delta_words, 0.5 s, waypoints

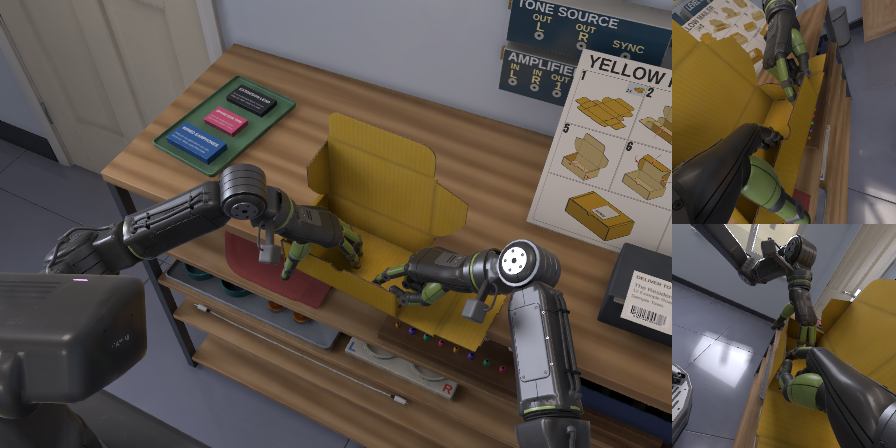R 67 901 590, -33 94 -3, -75 -24 62, 0, tips 33 78 95, 27 110 121, 5 41 64, -10 37 59, -22 37 55. L -75 905 673, -4 100 0, -97 -4 -23, 96, tips 15 12 123, 21 -106 124, 5 -106 125, -13 -107 122, -28 -103 103. Base. Camera 1704, -4 76 65, 100 6 0

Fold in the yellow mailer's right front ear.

R right 34 up 4 away 4 tipaway 1 cw 5 tipright 2t500501500i502501499m500500500r500500500l500500501 L left 2 down 9 near 1 tipnear 1 tipleft 2t500500500i500500500m499499502l500499500 B500500500
